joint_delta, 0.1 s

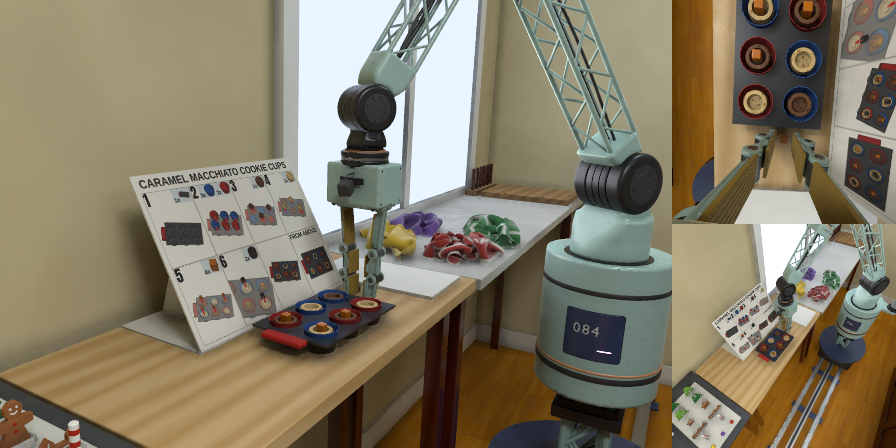R joints 35 31 117 0 32 -29, 572 -378 40, 0 0 -100, -10 -99 0, 29. Torso joints 13. Base. Camera 1518 131 397, -84 -50 -21, -52 85 2

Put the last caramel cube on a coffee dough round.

R500505504500489500500 B500500500
